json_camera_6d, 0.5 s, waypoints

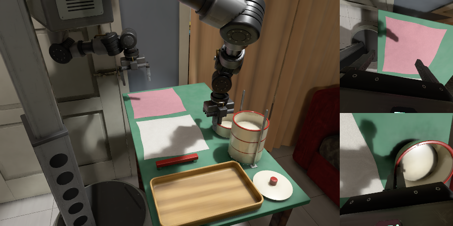R 191 58 997, 1 84 54, 97 -15 20, 4. L -161 -157 1171, 8 81 59, 98 -18 12, 110. Base. Camera 625, -1 -84 -54
{"right": {"position": [0.191, 0.058, 0.997], "rotation": [-0.251, -0.524, 0.814, 0.968, -0.147, 0.204], "gripper": 0.004}, "left": {"position": [-0.161, -0.157, 1.171], "rotation": [-0.200, -0.562, 0.803, 0.976, -0.183, 0.115], "gripper": 0.110}, "base": [0.000, 0.000, 0.000]}

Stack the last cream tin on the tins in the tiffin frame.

{"right": {"position": [0.189, -0.092, 0.900], "rotation": [-0.252, -0.525, 0.813, 0.968, -0.148, 0.204], "gripper": 0.000}, "left": {"position": [-0.161, -0.157, 1.171], "rotation": [-0.200, -0.562, 0.803, 0.976, -0.183, 0.115], "gripper": 0.110}, "base": [0.000, 0.000, 0.000]}
